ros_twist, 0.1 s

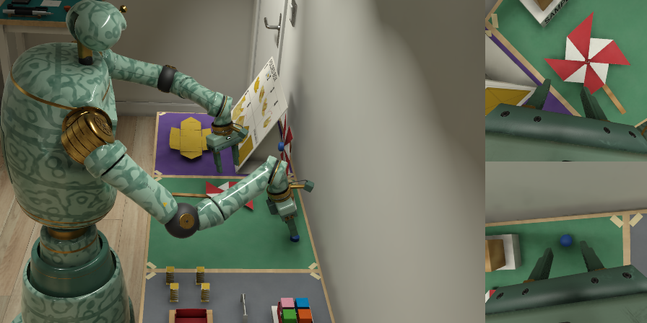R 641 -256 54, 35 -2 -94, -2 -100 1, 53. L 517 44 83, 15 -14 -98, -90 -42 -8, 58. Base. Camera 84 -1557 1162, 24 81 -54, 97 -24 8

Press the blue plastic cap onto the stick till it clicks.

right_twist: {linear: {x: 0.000, y: 0.000, z: 0.000}, angular: {x: 0.00, y: 0.00, z: 0.00}}
right_gripper: {position: 0.053}
left_twist: {linear: {x: 0.004, y: 0.051, z: 0.005}, angular: {x: -0.13, y: -0.09, z: 0.67}}
left_gripper: {position: 0.058}
cmd_vel: {linear: {x: 0.000, y: 0.000}, angular: {z: 0.00}}
